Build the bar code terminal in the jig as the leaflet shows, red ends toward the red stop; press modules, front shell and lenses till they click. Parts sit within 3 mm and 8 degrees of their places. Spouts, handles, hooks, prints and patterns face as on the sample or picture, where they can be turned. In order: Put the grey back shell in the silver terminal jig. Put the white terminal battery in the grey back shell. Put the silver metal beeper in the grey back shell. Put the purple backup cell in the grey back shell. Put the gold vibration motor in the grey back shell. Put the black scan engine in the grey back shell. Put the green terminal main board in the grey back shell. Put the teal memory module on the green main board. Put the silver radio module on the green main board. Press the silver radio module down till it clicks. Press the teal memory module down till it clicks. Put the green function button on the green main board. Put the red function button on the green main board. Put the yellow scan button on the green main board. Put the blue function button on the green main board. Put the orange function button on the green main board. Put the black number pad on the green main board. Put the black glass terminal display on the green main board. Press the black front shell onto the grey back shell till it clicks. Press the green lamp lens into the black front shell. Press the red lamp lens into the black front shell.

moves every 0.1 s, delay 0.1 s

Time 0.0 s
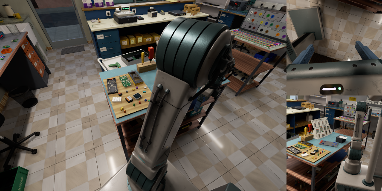C545 R574622356500600500572500569110e518525301

hold
B500500497
B500500490
B500500480
B500500469
B500500459
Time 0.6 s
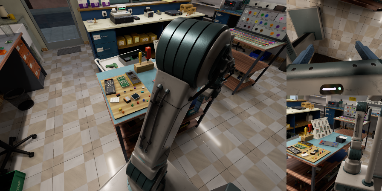C545 R574622356500600500572500569110e518525301

R501500499 B500500450
B500500443
B500500437
B500500431
B500500425
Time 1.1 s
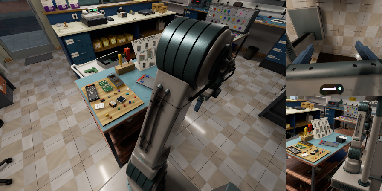C545 R575622355500600500572500569110e517525301

B500500421
B500500419
B500500418
B500500417
B500500418
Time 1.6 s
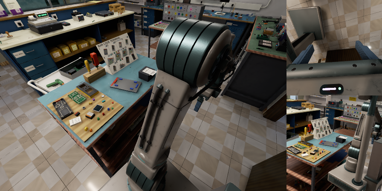C545 R575622356500600500572500569110e517525301

B500500421
B500500425
B500500430
B500500435
B500500443
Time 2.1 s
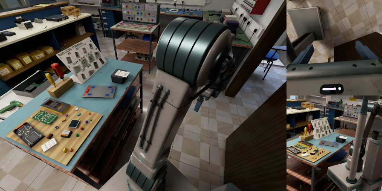C545 R575622356500600500572500569110e517525301

B500500451
B500500460
B500500469
B500500479
R499500501 B500500489
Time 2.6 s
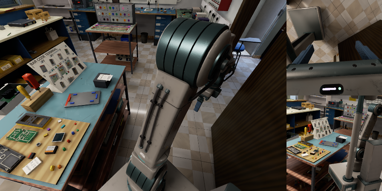C545 R575622356500600500572500569110e518525301

B501500500
B505500513
B512500528
R498500501 B518501543
B523501555
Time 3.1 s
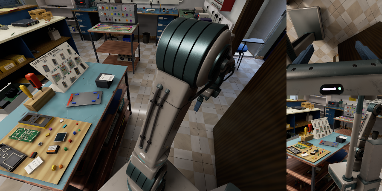C545 R574622356500600500572500569110e519525300

B527502563
B530502569
R499500501 B532502573
B533502575
B532502574
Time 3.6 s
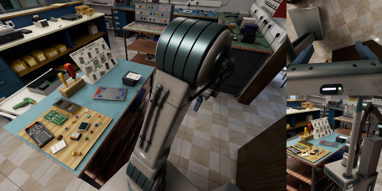C545 R574622356500600500572500569110e520525299

B530502571
B528502564
B524502555
B519501543
B513501529
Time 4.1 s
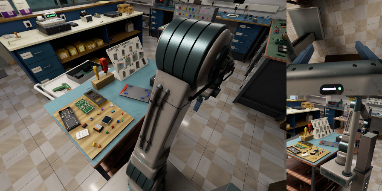C545 R574622356500600499572500569110e519525300

B508501516
R502500499
hold
R501500499
hold
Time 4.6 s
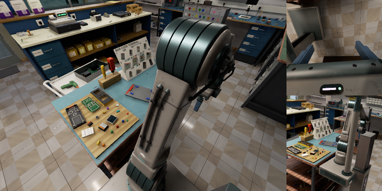C545 R574622356500600500572500569110e518525301

hold
hold
R493501501 B500500500
R484502501
R471504502
